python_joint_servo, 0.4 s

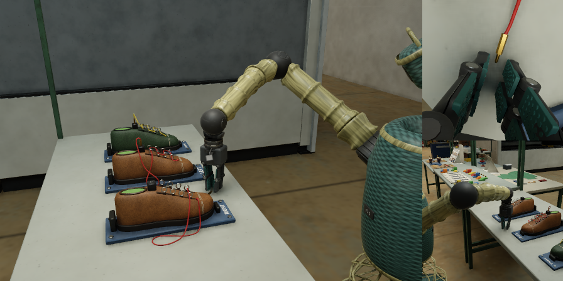R joints 134 37 51 109 -60 -72 -4, 691 -156 842, 0 0 -100, 85 -52 0, 20. Torso joints 367. Camera 767 969 1426, -6 -94 -35, -100 7 -1
arm.servo_j([2.345, 0.651, 0.882, 1.896, -1.040, -1.264, -0.070])
arm.gripper.move(0.020)
torso.move(0.367)

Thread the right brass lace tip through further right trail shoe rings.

arm.servo_j([2.313, 0.607, 0.932, 1.843, -1.024, -1.207, -0.059])
